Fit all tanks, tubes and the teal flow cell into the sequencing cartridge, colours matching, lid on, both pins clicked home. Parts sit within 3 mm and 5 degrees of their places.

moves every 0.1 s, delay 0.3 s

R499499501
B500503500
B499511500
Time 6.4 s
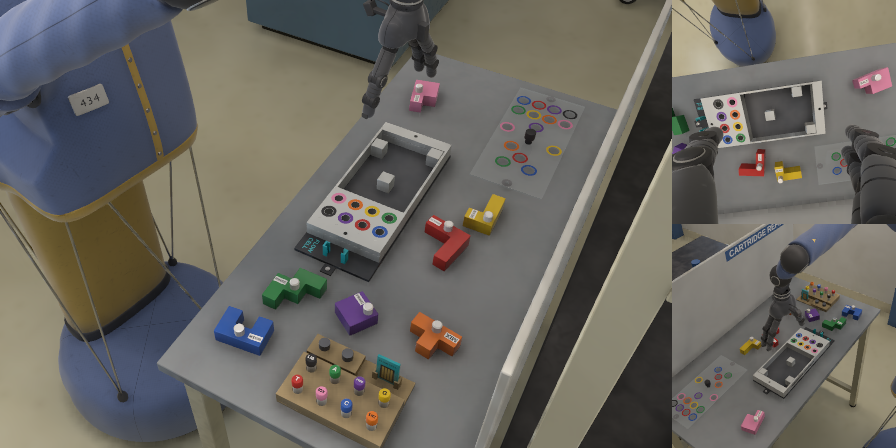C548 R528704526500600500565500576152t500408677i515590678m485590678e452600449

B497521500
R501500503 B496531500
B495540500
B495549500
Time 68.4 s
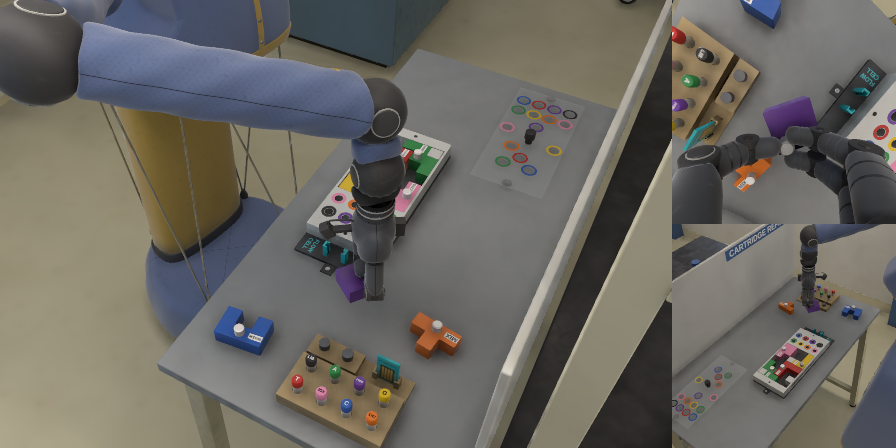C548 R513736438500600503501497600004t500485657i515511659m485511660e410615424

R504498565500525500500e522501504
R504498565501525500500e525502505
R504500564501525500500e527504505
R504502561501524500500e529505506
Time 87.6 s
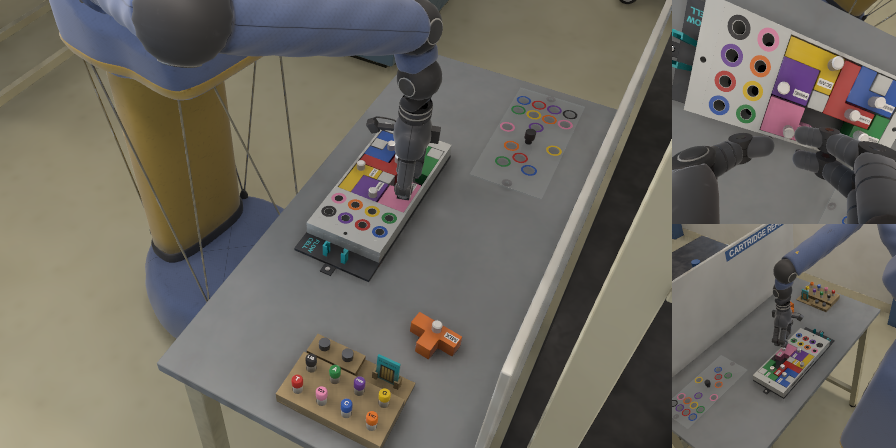C548 R534742491500600506516494598022t500477659i515521660m485521660e448612437

R508499432498484499500e491497497
R508498433498485499500e494499498
R508498434499485500500e496510495
R507500437499485500500e499517494
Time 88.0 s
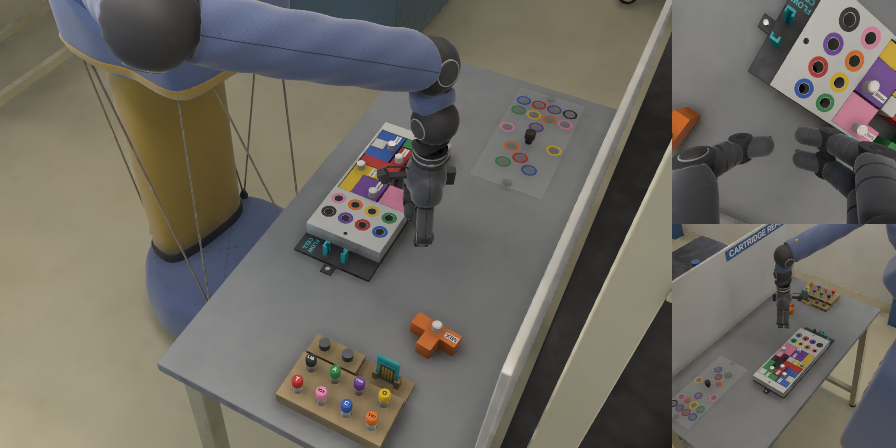C548 R537742461500600505493495600022t500477659i515521660m485521660e441611434

R507502441498487499500
R506504451498489499500e506513498
R505505462498491500500e507520496
R503509477498494500500e506520496
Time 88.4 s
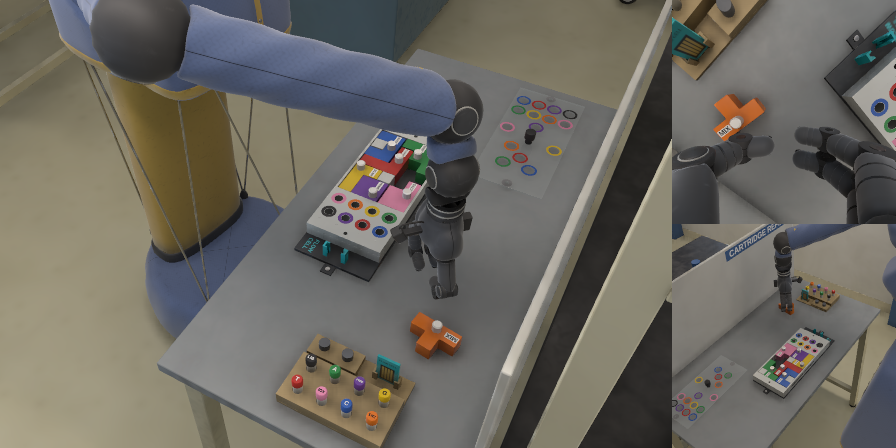C548 R540743433499600505472495596022t500477659i515521660m485521660e439615432

R501510490
R501506499
hold
hold
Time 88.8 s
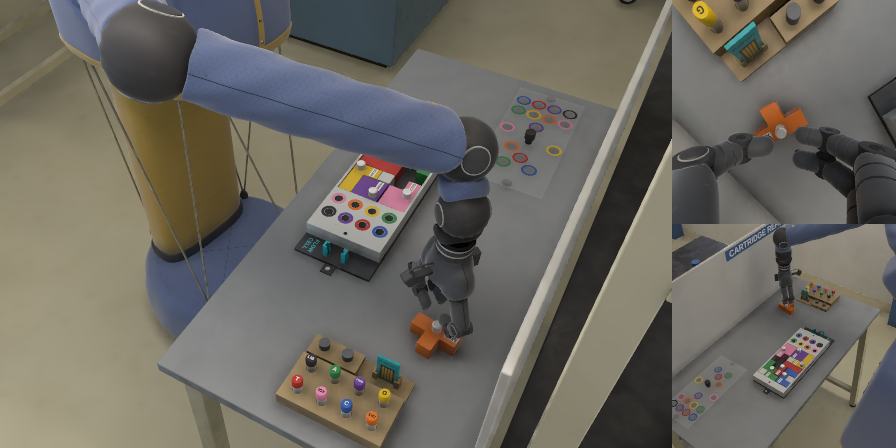C548 R542747421498600504463496593022t500477659i515521660m485521660e441621431

hold
hold
hold
hold
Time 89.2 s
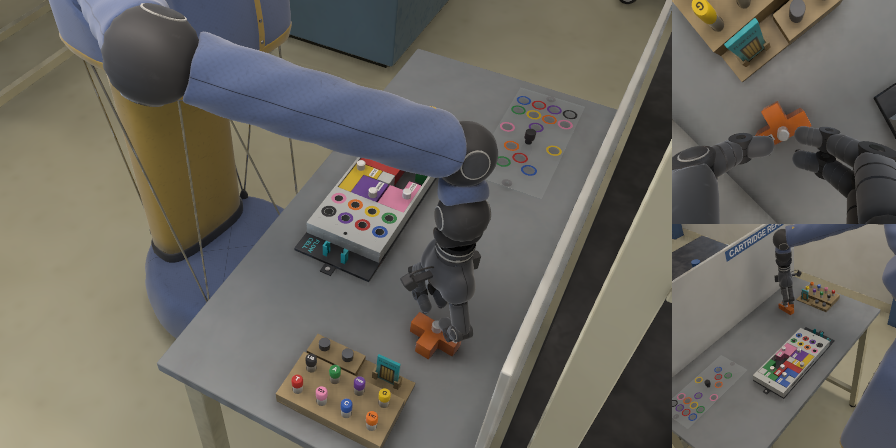C548 R542747421499600503464497593022t500477659i515521660m485521660e441621431

R500498502
hold
R500498502
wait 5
R500506500500499500500
R500513499
R500516500
R500514500
R499512501
